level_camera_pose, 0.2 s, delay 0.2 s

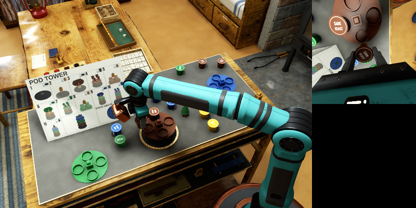R -89 944 745, 0 100 0, 37 0 -93, 50. Camera 1097, -2 75 66, 100 2 0
R478736436500600500537500407050

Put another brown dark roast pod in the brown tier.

R485739439501600500541499409048
